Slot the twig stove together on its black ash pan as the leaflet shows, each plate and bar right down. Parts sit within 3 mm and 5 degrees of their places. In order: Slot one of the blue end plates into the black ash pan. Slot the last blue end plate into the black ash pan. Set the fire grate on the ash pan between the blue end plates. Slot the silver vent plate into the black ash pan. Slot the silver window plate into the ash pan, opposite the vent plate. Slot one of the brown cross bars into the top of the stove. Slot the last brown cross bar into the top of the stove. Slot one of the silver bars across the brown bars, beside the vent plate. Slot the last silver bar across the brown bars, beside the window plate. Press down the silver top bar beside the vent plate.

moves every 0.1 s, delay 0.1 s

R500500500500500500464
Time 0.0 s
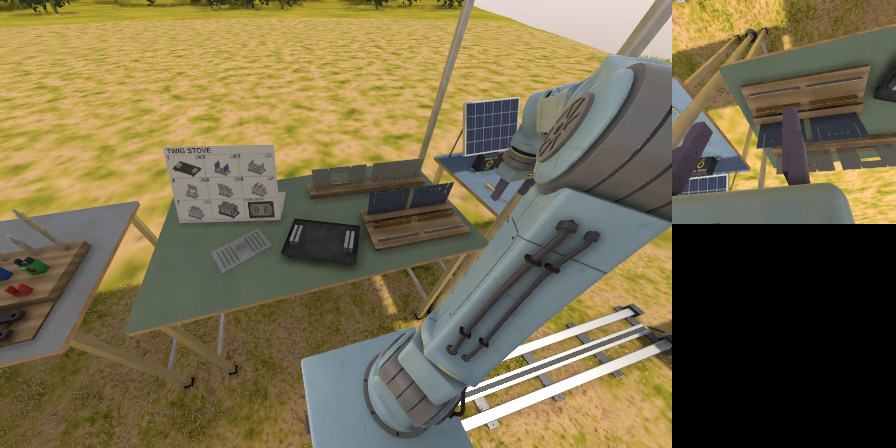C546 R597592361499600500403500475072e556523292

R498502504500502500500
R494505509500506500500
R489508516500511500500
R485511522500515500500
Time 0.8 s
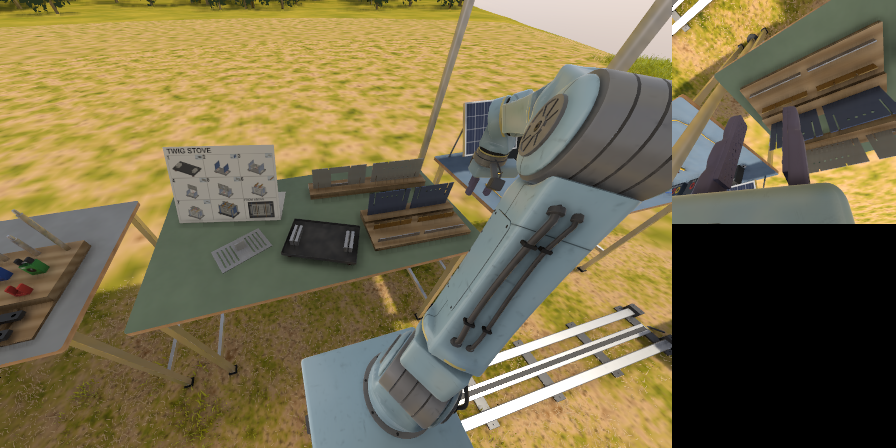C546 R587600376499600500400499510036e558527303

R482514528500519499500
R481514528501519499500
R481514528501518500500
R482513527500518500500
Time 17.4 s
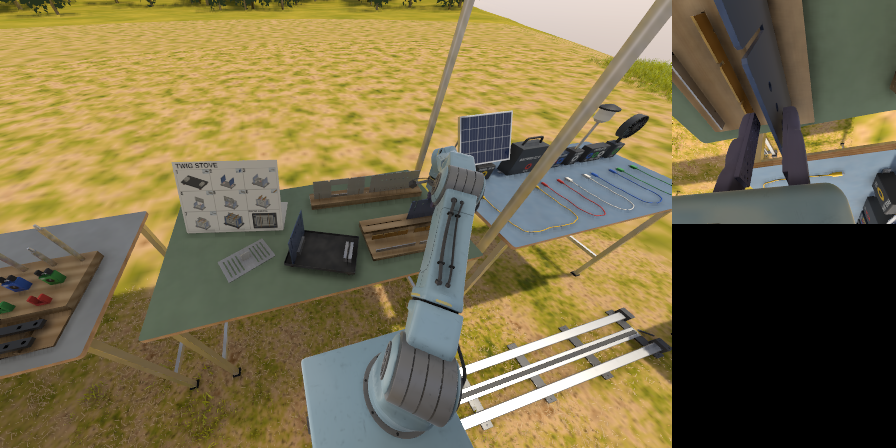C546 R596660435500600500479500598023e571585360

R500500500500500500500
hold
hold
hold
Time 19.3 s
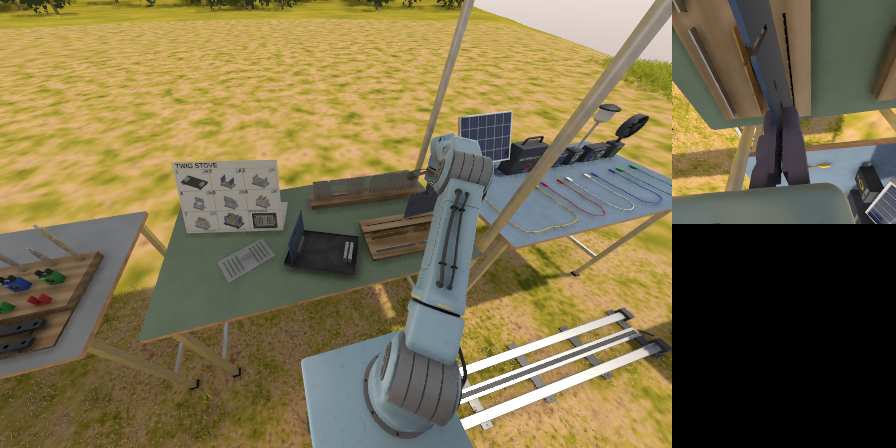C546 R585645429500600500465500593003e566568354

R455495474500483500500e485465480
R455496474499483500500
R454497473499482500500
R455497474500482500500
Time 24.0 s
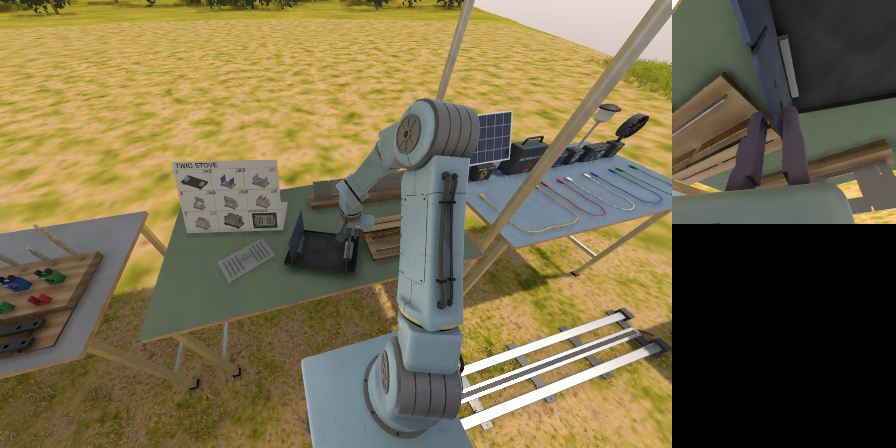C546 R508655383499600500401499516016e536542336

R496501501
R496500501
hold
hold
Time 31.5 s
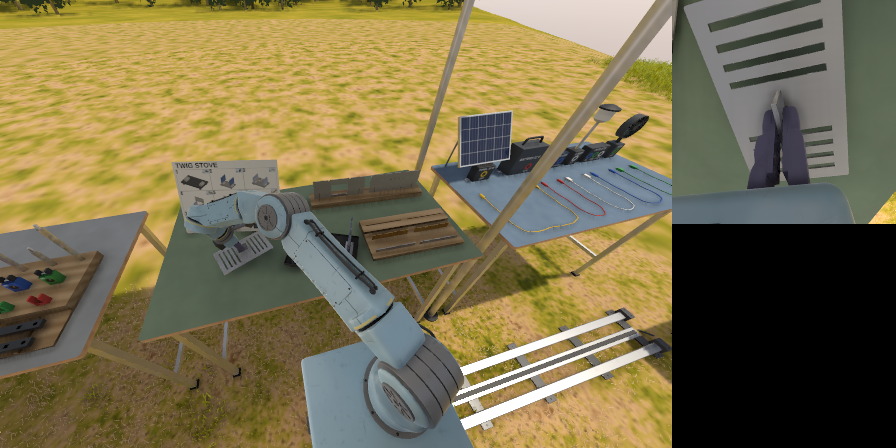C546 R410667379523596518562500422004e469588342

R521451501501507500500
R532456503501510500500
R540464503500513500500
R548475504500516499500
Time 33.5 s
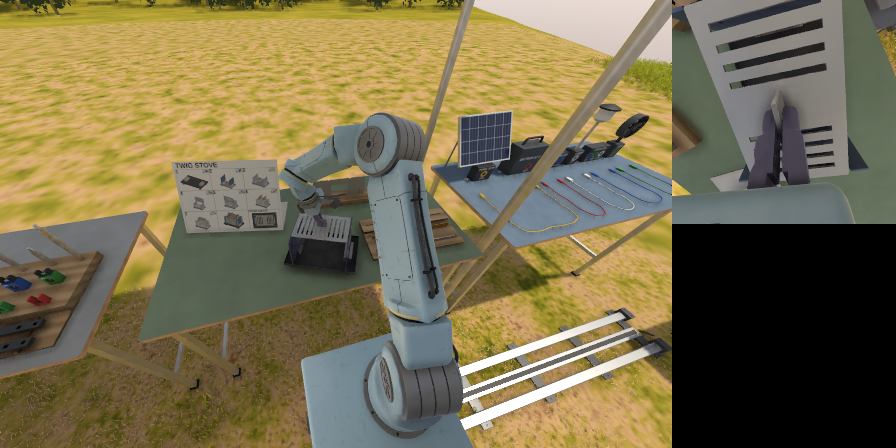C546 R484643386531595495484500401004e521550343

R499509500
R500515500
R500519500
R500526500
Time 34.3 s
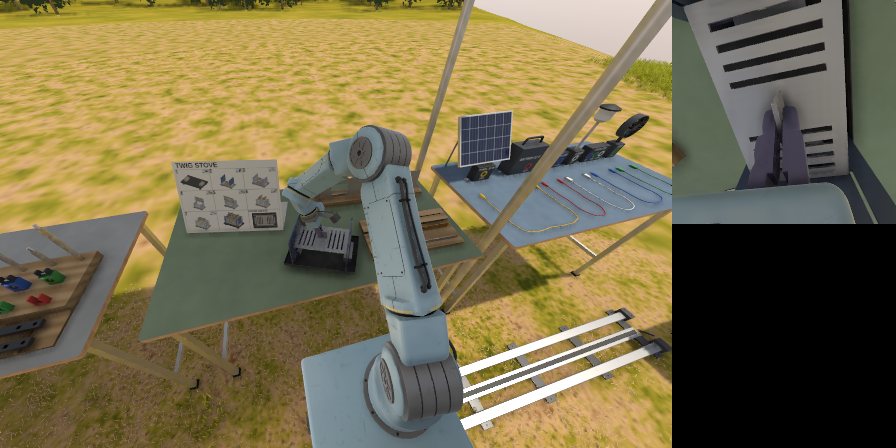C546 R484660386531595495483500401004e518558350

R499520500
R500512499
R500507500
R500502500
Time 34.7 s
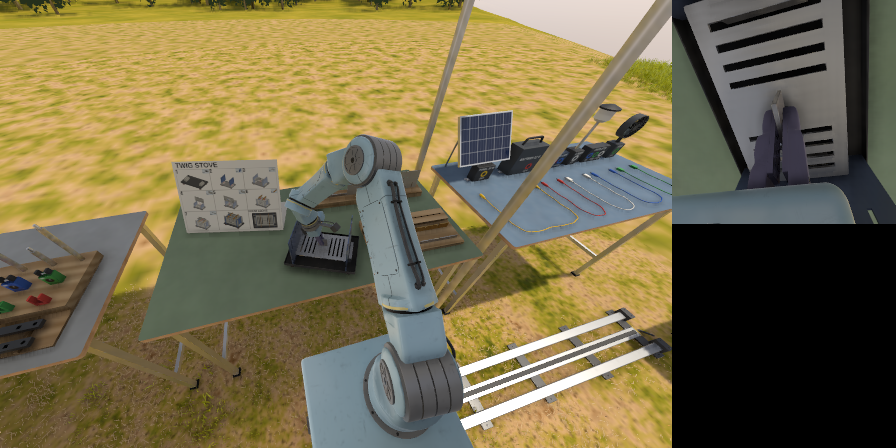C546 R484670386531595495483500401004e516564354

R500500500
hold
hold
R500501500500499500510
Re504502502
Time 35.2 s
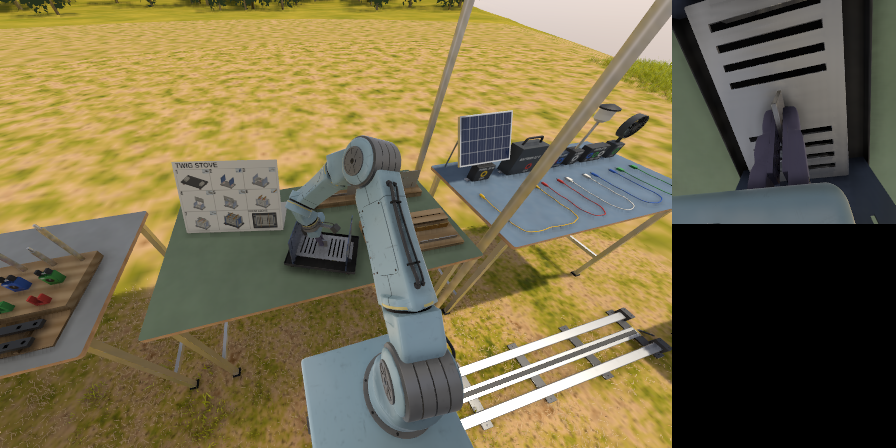C546 R484671386530595495483500401004e516565355

R500501500500500500500
hold
R500500499
R500500496
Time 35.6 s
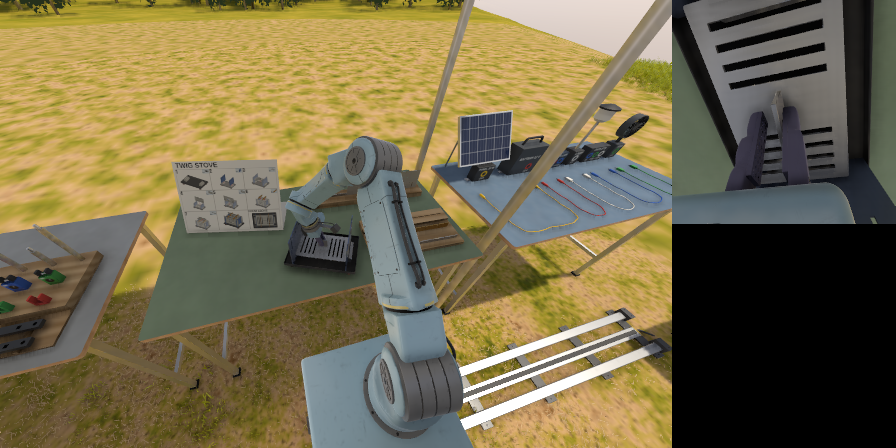C546 R484671386530595495484500401016e517565355

R500500496
R499500498
hold
hold
hold
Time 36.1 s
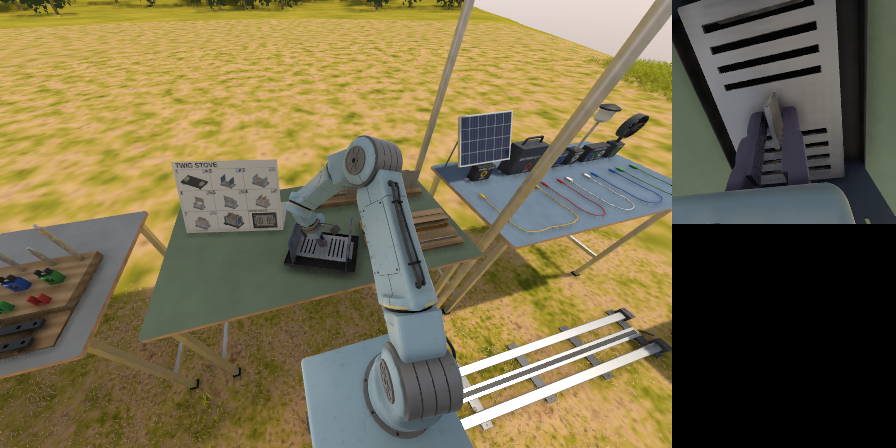C546 R484671385530595495484500401016e516565355

R500490500
R500478500
R500468499
R500462500
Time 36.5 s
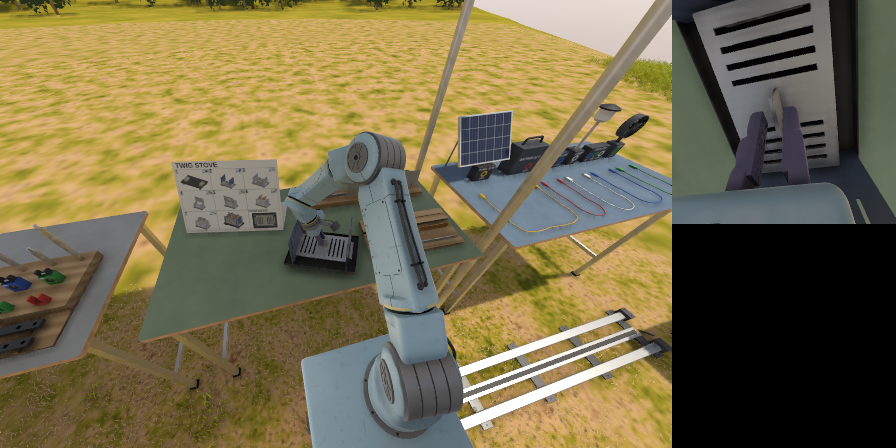C546 R483663384530595495484500401016e518560351

R500459500
R500459500
R500468500
R500478500
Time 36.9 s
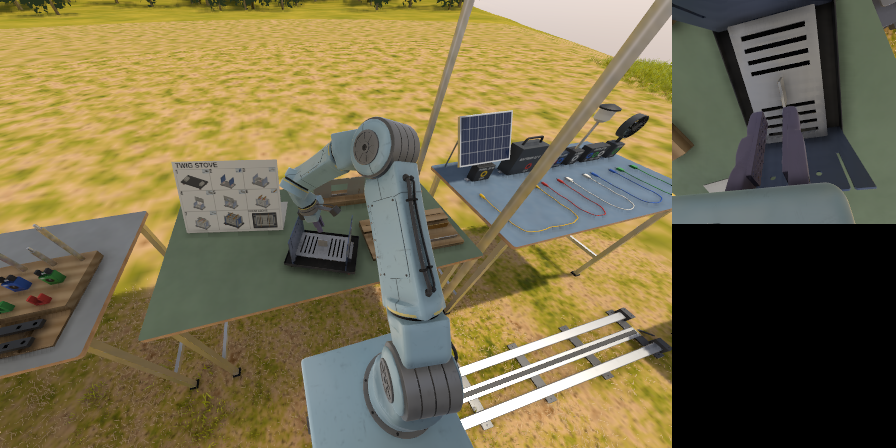C546 R483646385530595495484500401016e520551344

R500489500
hold
hold
hold
hold
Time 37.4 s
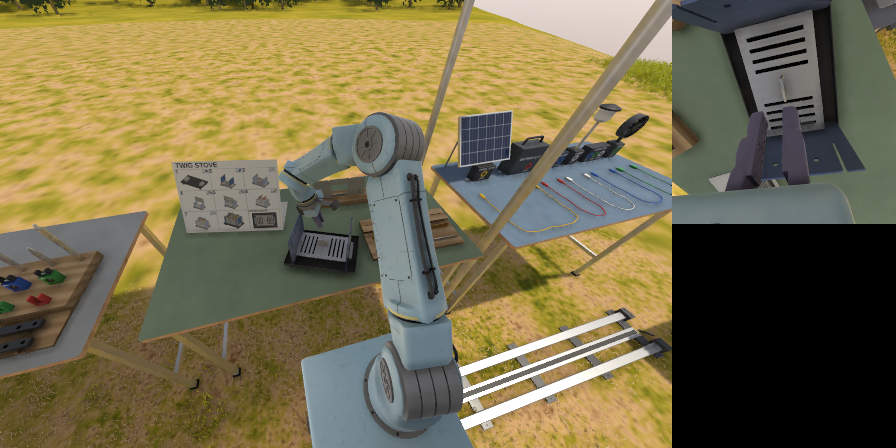C546 R483643384530595495484500401016e520549343

B500497500
B500490500
B500479500
B500467500
B500456500
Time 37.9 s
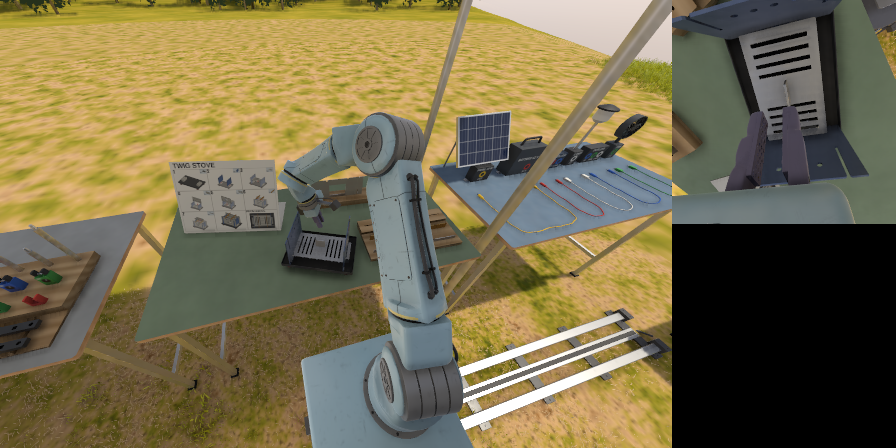C546 R484643384531595495484500401016e520549343

B500448500
B500442500
B500439501
B501436501
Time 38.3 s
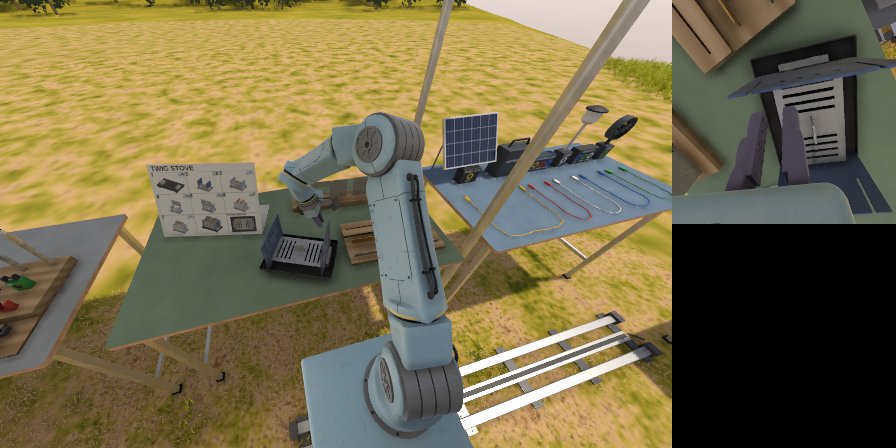C546 R483643384530595495484500401016e520549343

B501437500
B499440500
B499444500
B501451500
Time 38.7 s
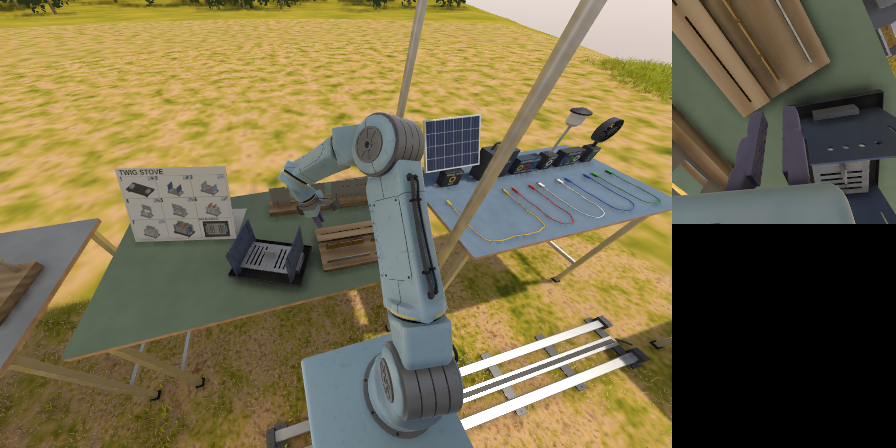C546 R483643384530595495484500401016e520549343

B501459500
B500468500
B500479500
B500491500
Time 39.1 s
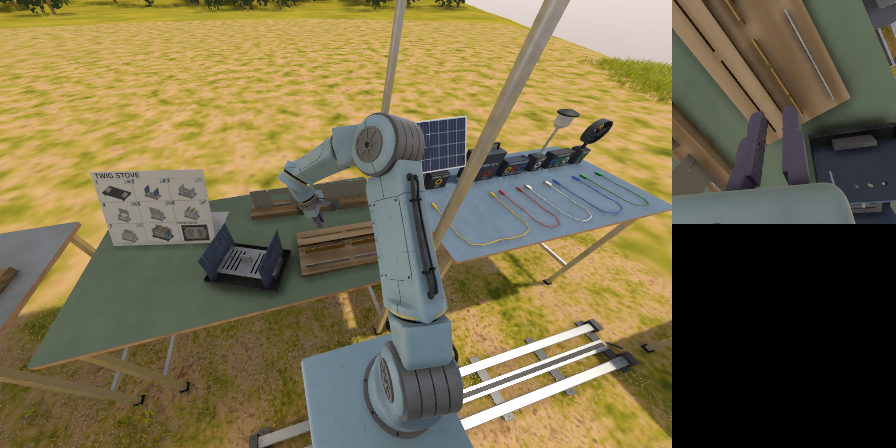C546 R483643384530595495484500401016e520549343

hold
hold
hold
hold
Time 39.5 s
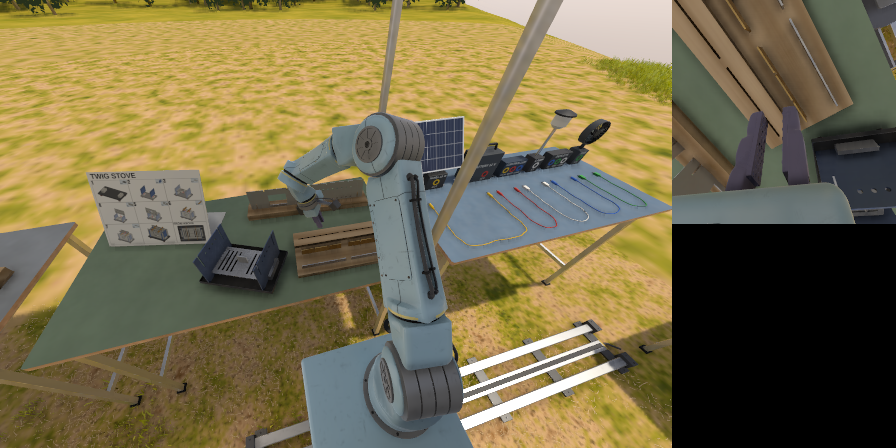C546 R483643384530595495484500401016e520549343

R505500509500499501540
R510501521501497503540
R516502533501495504540
R519501542501493505540
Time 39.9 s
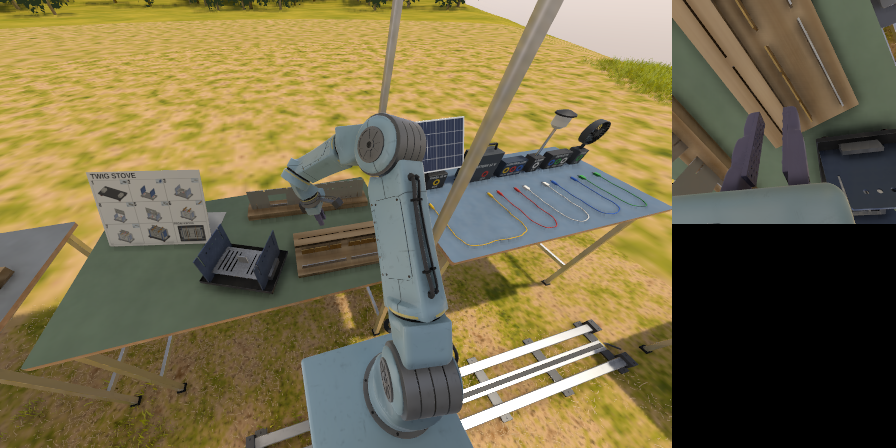C546 R486644390528596497487500401029e523551345

R522502547501493506536
R522502547501493507500
R522502547501493507500
R522502547501493506500
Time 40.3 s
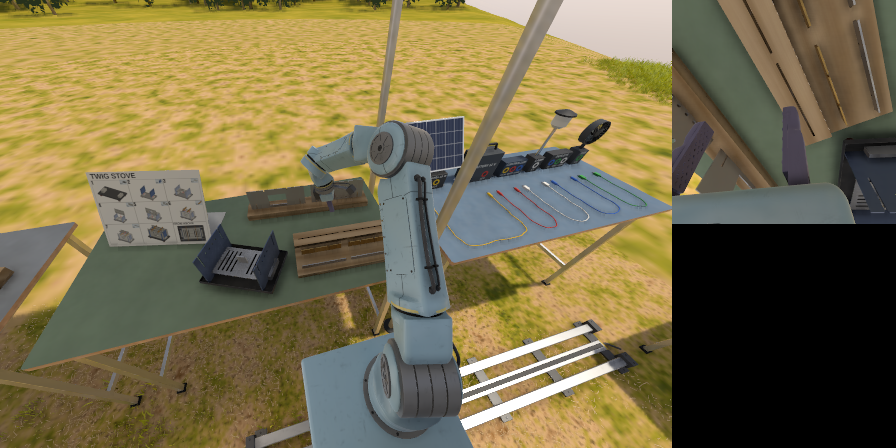C546 R494644408520598500496501400072e529557351

R522502548501493506500
R521502547501493506500
R522502546501493506500
R521503545501493506500
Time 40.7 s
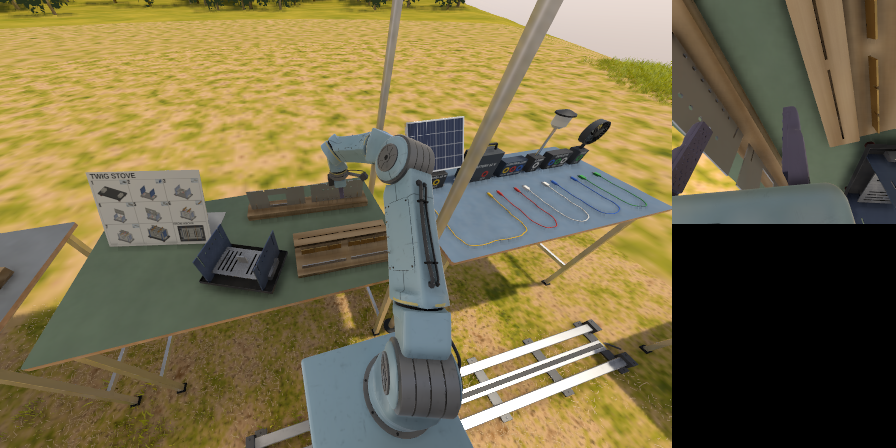C546 R504645429511599502507502400072e534568359

R518504539500494506500
R515505534500495505500
R511506527500496503500
R508509519501497502500
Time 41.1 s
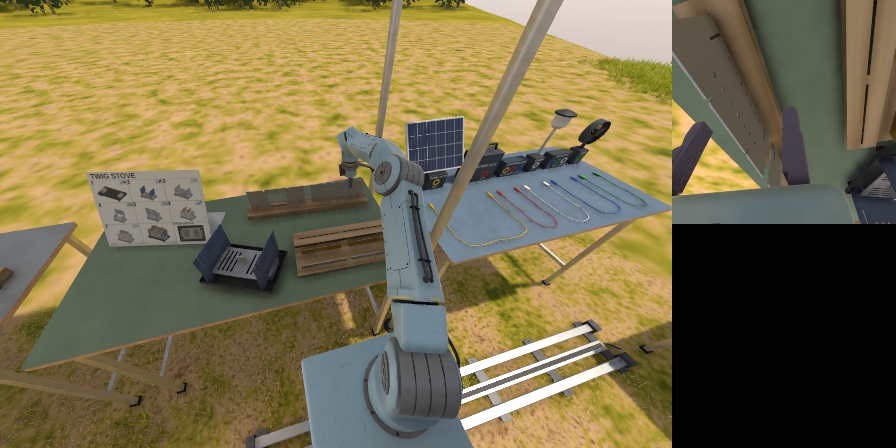C546 R513647447501600503516503401072e533588368

R505510511
R503505504500499501500
R500502501
R499500500500500500500
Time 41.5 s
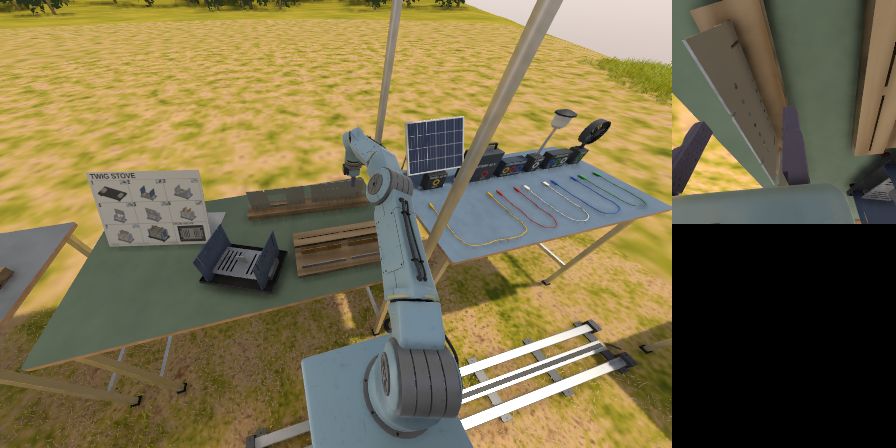C546 R515650451499600503519503402072e533594370

hold
hold
hold
R499510501499500500500
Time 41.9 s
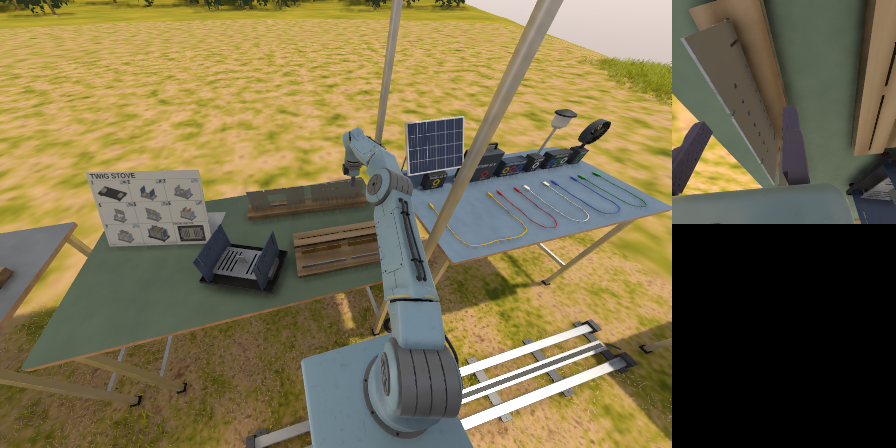C546 R514650451499600503518503402072e532594370

R498521501498501500500
R498530500
R500531499499500500500
R501528499
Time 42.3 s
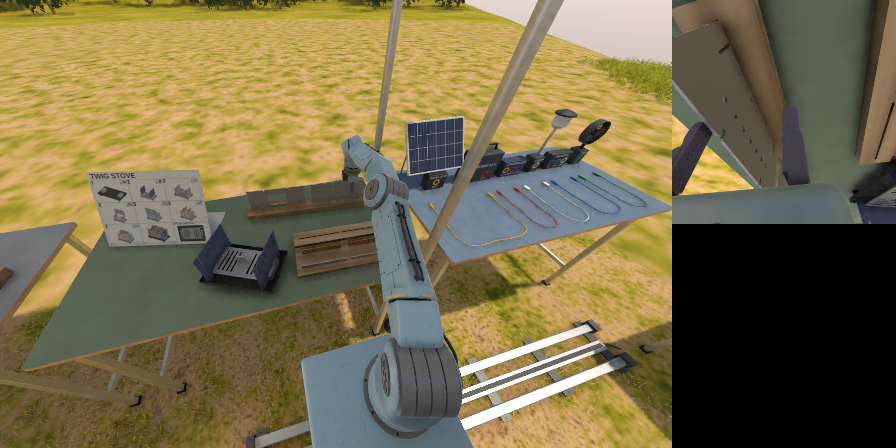C546 R514661451499600501518501402072e532601372

R500522500499500499493
R500512497
R500504496501500500488
R502500496e513490498
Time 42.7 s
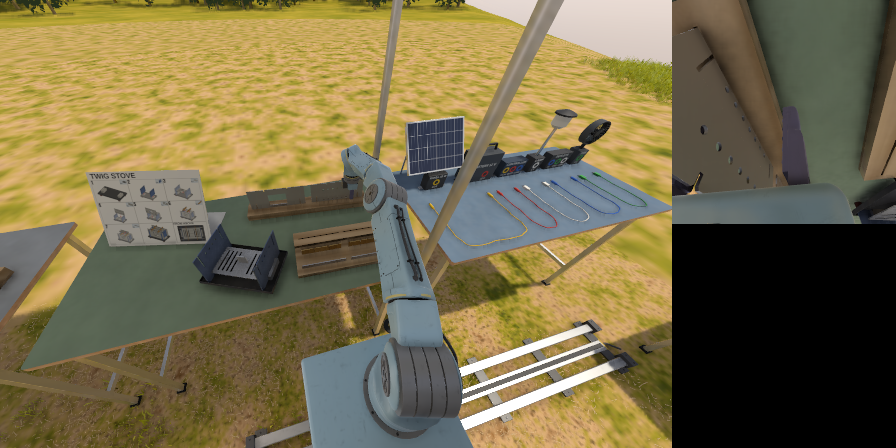C546 R514667450500600501518501402061e533602372

R501500495501500501491
R501500495
R501500493500500500490
R501500495
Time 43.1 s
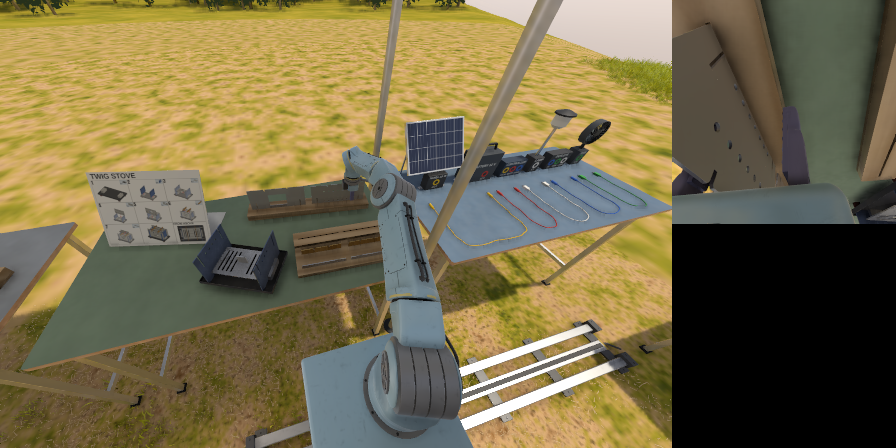C546 R514667449499600502518502402053e536599371

R501500494500500500489
R501500495
R501500494500500500489
R501500495
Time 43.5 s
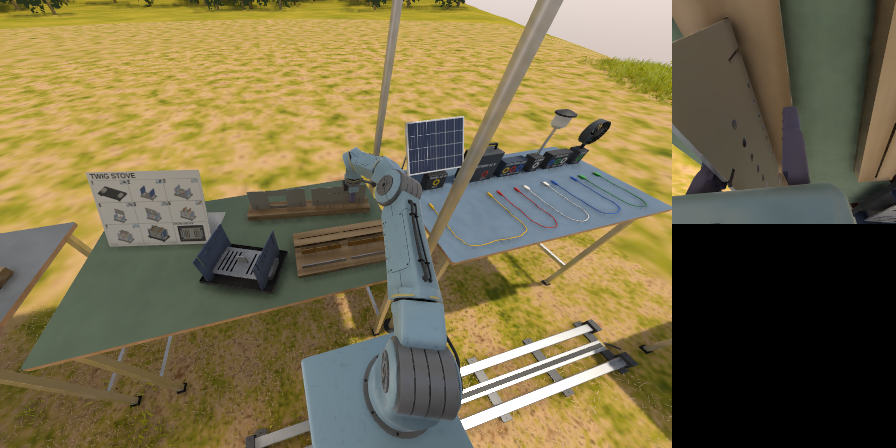C546 R515667447500600503518503402040e539596371

R501500495500500500489
R501500496501500500500
R501500495501500500504
hold
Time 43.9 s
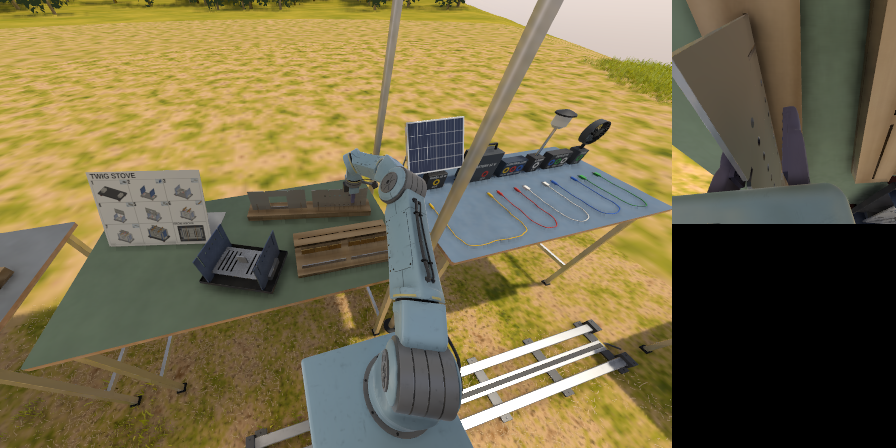C546 R515668445500600504518504402028e541592369

hold
R500500500
hold
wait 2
R493496502500502500500
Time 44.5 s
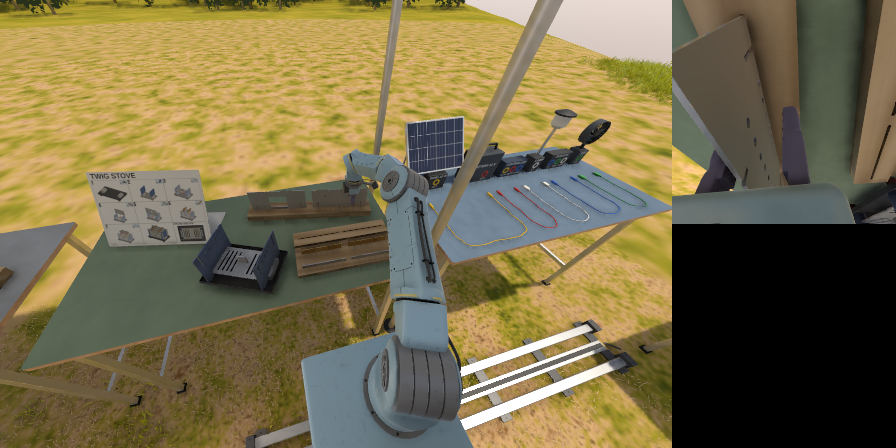C546 R515668445500600504518504402034e542592369

R486492503500503501500
R480490504500504501500
R479489506500505500500
R477488506500506500500
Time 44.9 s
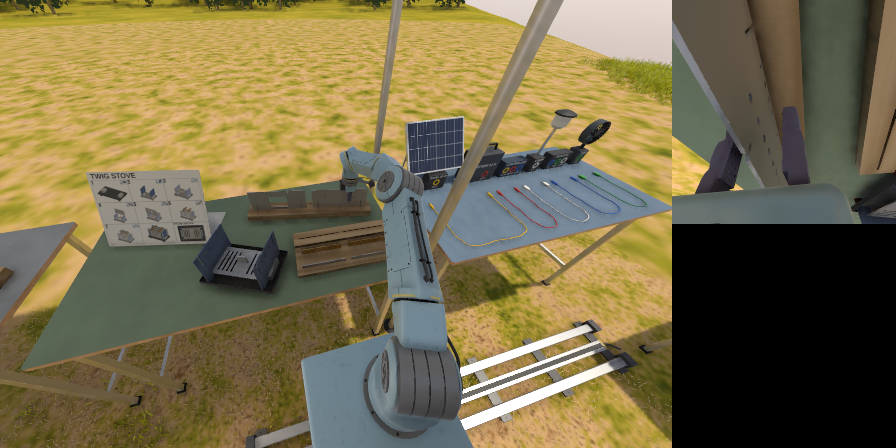C546 R509664446499600504513504401034e535593370

R478489506500505500490
R485492508500503500500
R491496509500502500500
R497499506
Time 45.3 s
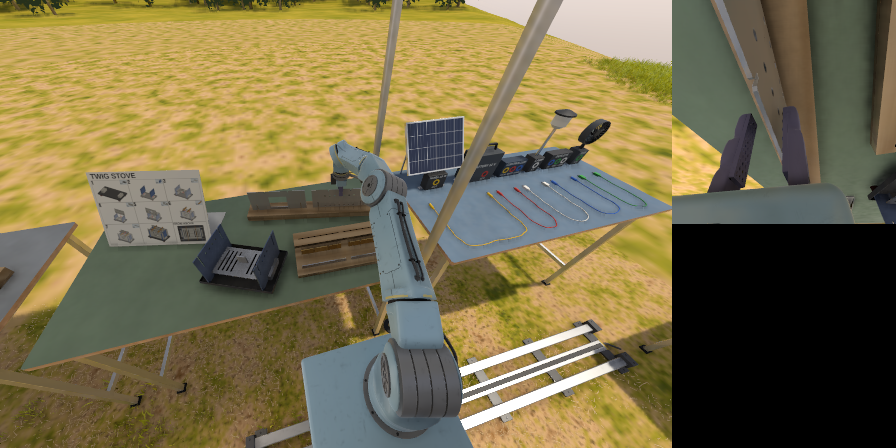C546 R501660449499600504506504400024e526598371

hold
hold
R500500500500500500476
hold
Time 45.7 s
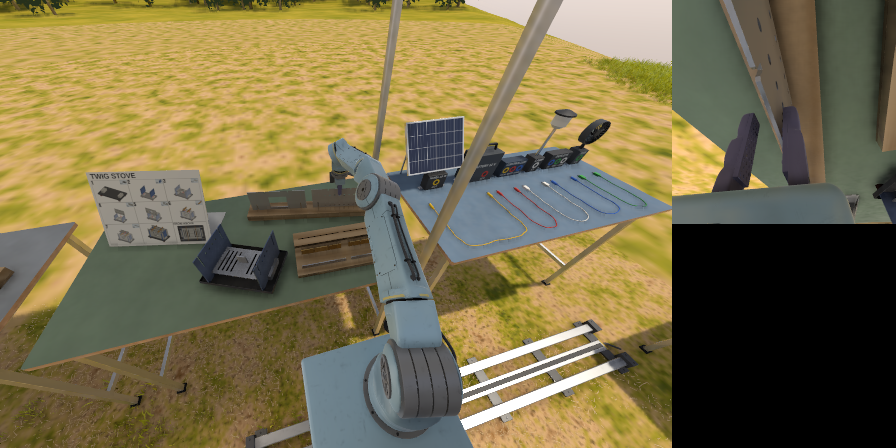C546 R501660450499600504506504400024e526599371

hold
hold
hold
hold
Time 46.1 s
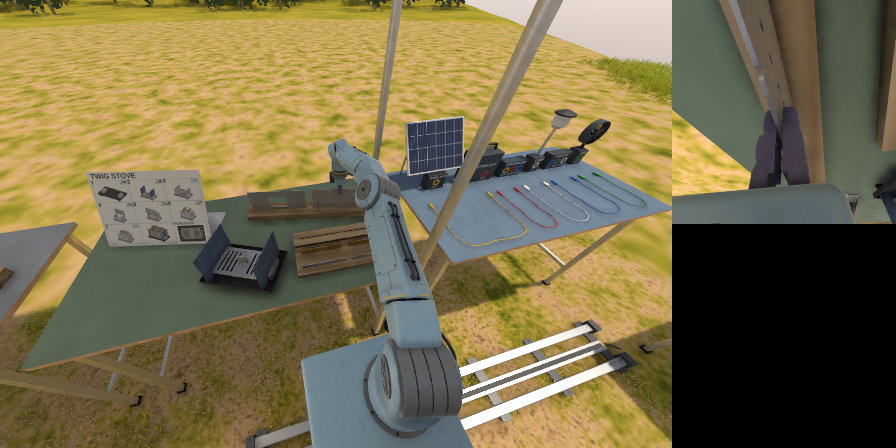C546 R501660450499600504506504400003e526599371

hold
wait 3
R499500501
hold
hold
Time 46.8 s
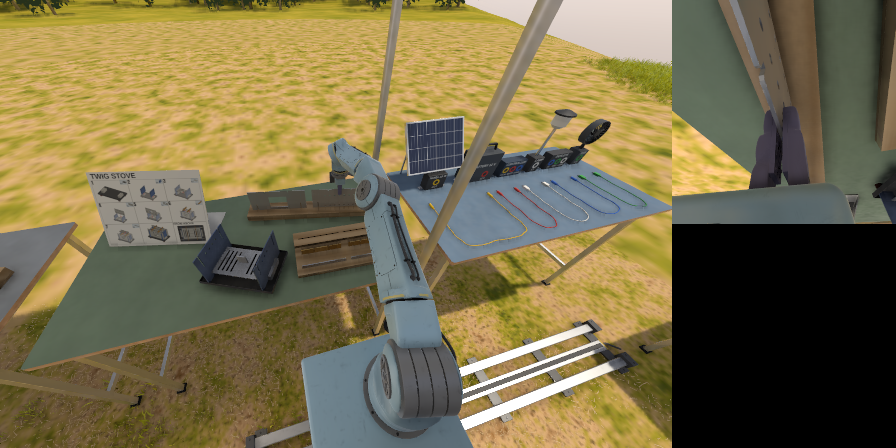C546 R501660450499600503506503400003e525599371

R499495501
R499488501
R500476501
R499468498
R491465488500501500500
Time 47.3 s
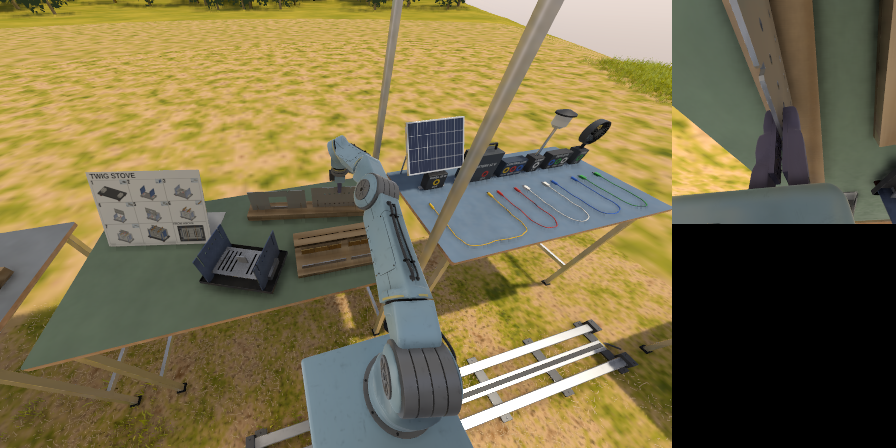C546 R500654450499600503506503400003e525595370

R481466477500502500500
R473470467500502500500
R470477463500502500500e505458483
R467481461499503500500
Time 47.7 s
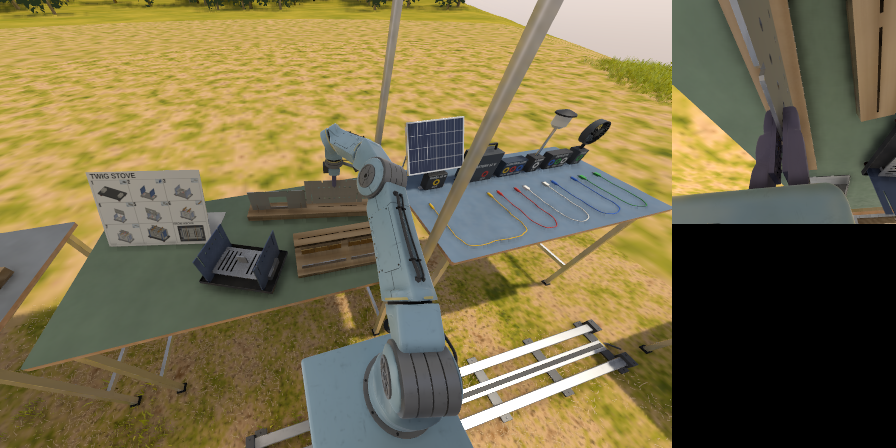C546 R493643441500600504503504400003e526581365

R467482461499503500500
R464482460500503501500
R464483462500503501500
R463483464499503500500
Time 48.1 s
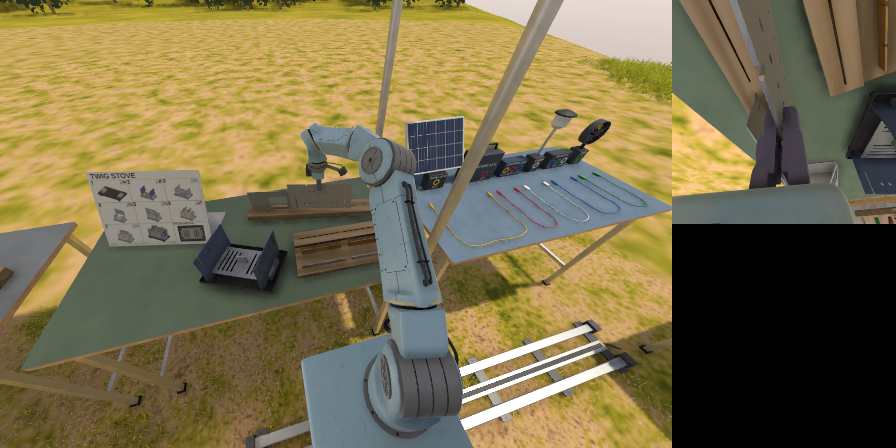C546 R476635422499600503498503400003e523564356

R461482466499503500500
R459482467500503500500
R459482469500503500500
R457482470499503500500
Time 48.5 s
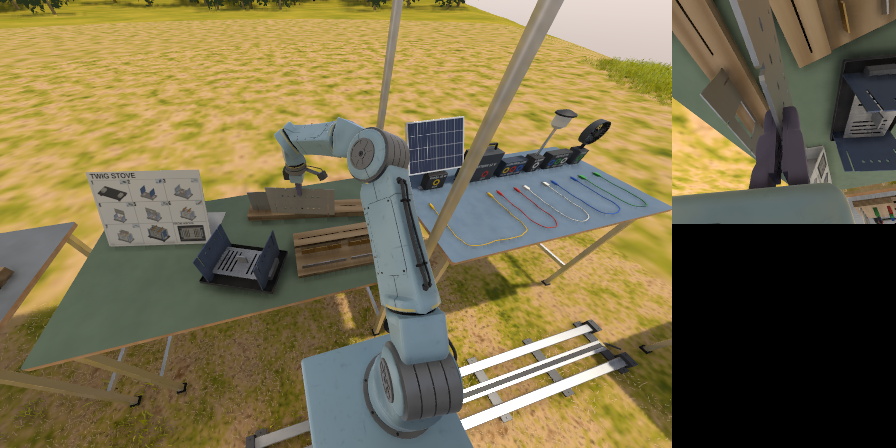C546 R462629409499600502494502400003e517559351

R456482473499503500500e475498491
R455482475500503500500
R453483477500503500500
R452484478500502500500
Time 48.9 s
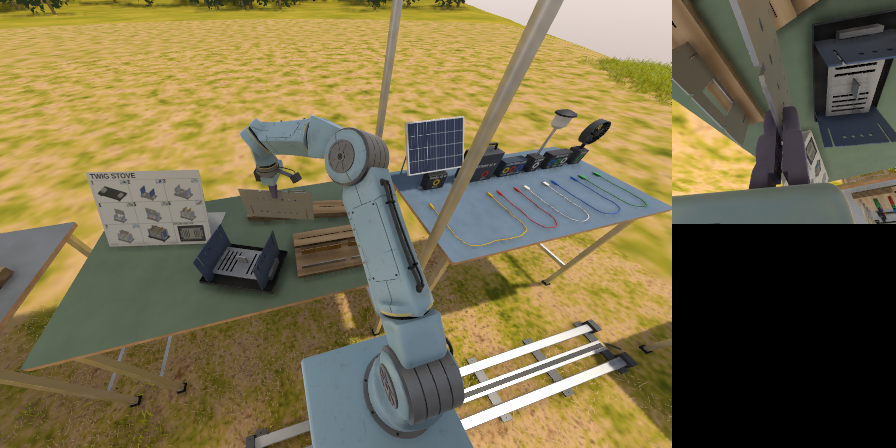C546 R440621396500600501488501401003e502558345

R453485479500502501500
R455488480500503501500
R458493481500503500500
R469502486
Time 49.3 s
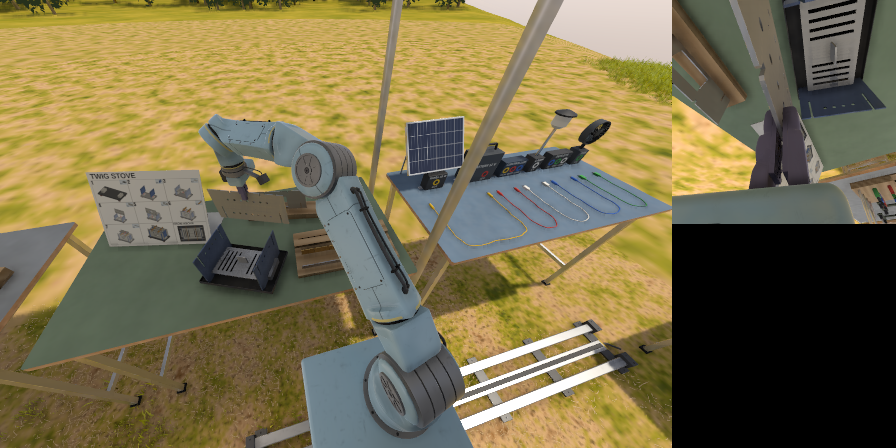C546 R423616388500600500485500401003e490561341

R483509492
R495507497500500501500
hold
hold
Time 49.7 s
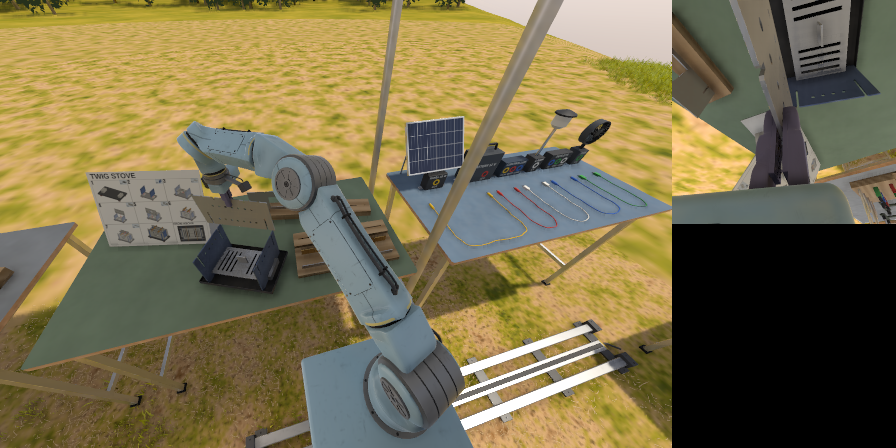C546 R413620383499600500483500401003e483565340

hold
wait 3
R501497499
hold
hold
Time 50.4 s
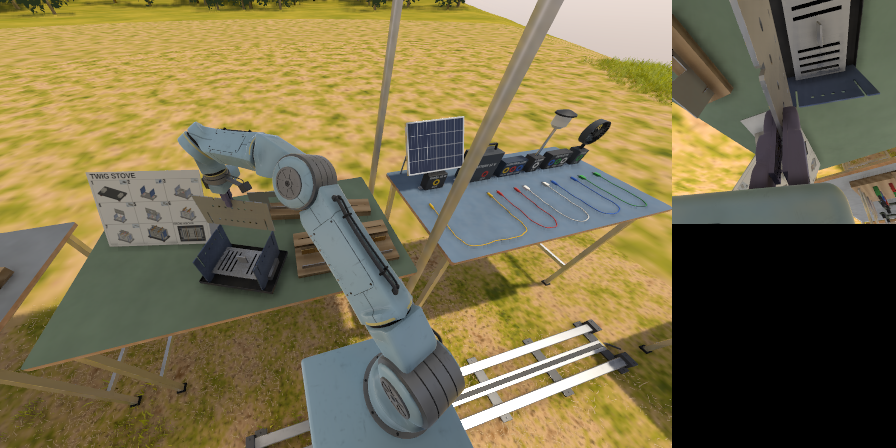C546 R414619383499600500484500401003e483565340

hold
R503504496
R505509492499500500500
R505512494
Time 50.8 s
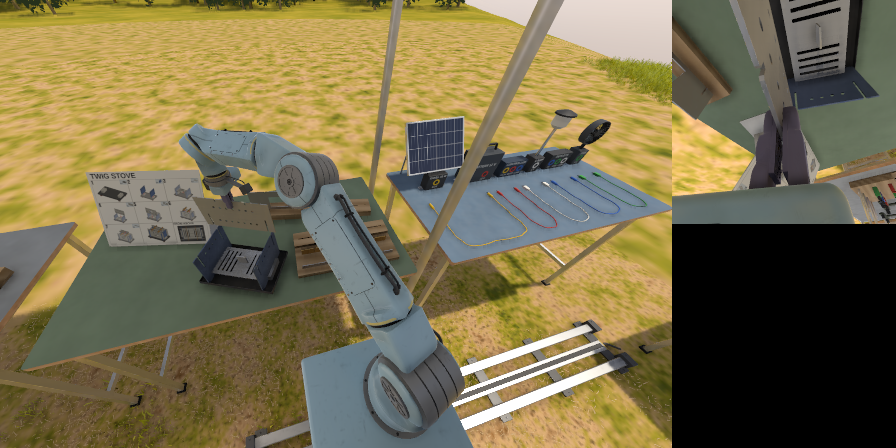C546 R415622382499600500484499401003e485564340

R502514498
R500521499e503508508
R500528499e503510510
R500529500e502510508
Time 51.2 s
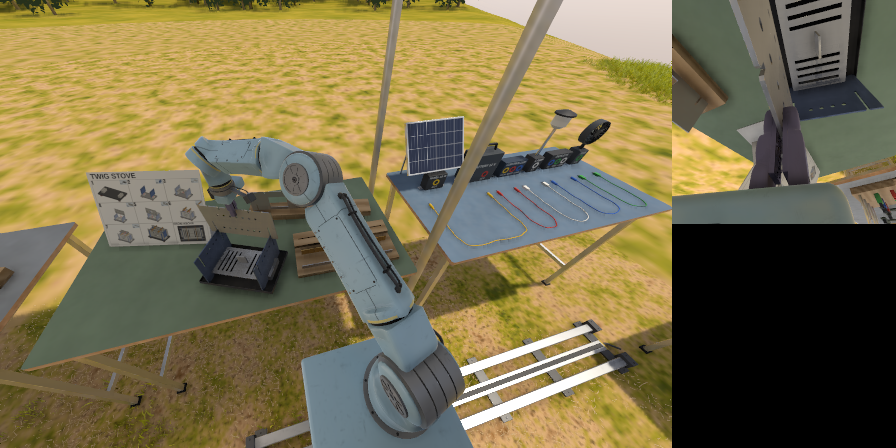C546 R415631381500600500484500401003e486566343

R500525499e500508506
R500519499e499507505
R500518499e499507504
R500522499e498509505
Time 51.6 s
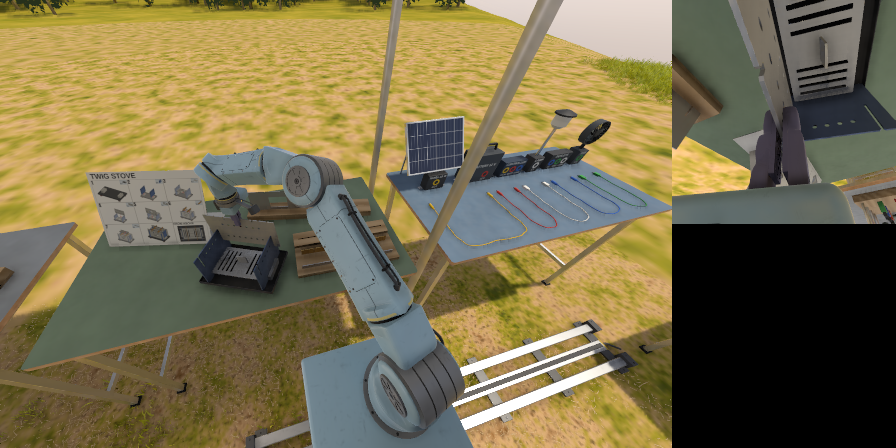C546 R415639381499600500484500401003e486569345

R500527499499500500500e497511506
R499523499
R498517499
R499514499
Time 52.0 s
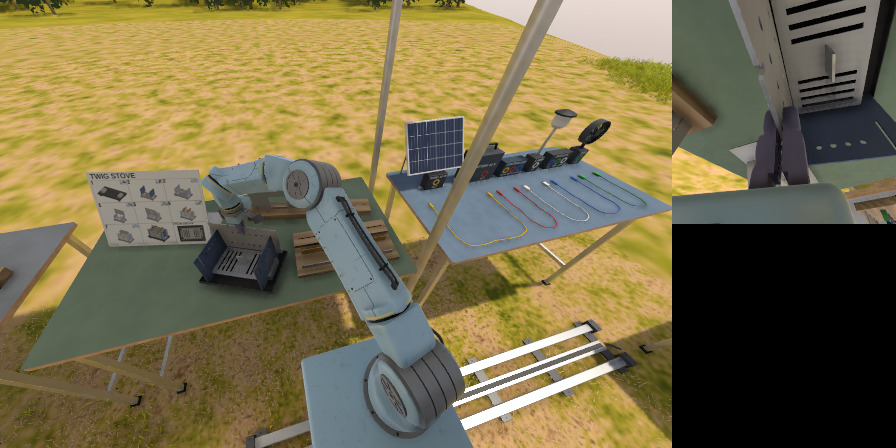C546 R415649381499600499484499401003e485572347

R499511499
R499507499
hold
R500501499
R500499499
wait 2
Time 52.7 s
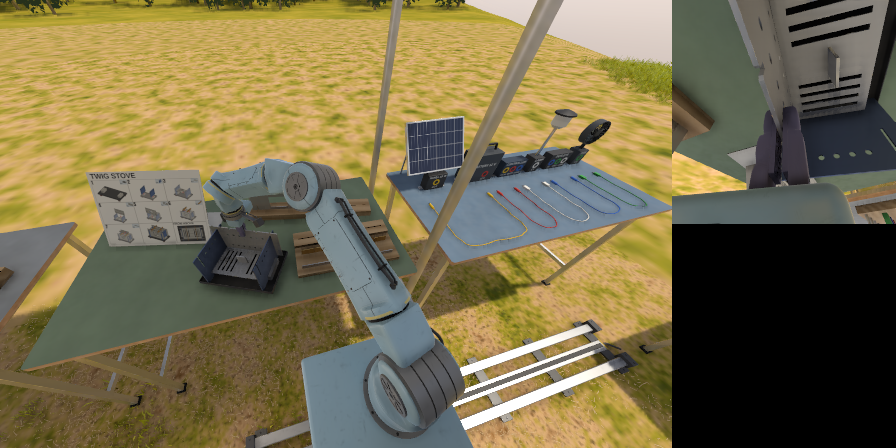C546 R415652381499600499484499401003e485574347

R500501499500500500510
hold
hold
hold
